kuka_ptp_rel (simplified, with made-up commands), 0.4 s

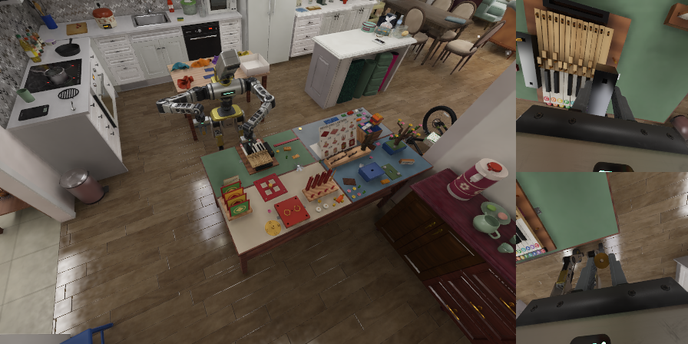R joints 105 69 -90 123 103 -99 55, 351 -270 281, 0 0 -100, 0 -100 0, 25. L joints 94 10 -102 70 97 -81 62, 512 26 169, 0 0 -100, 6 -100 0, 36. Torso joints 455. Base. Camera 1614 -348 1407, -55 23 -80, 36 93 3

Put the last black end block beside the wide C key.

R: GRIP(0.5)
L: PTP_REL {A1 -4.84, A2 -6.36, A3 -0.61, A4 -10.30, A5 -1.79, A6 1.90, A7 -2.83}
L: GRIP(0.1)
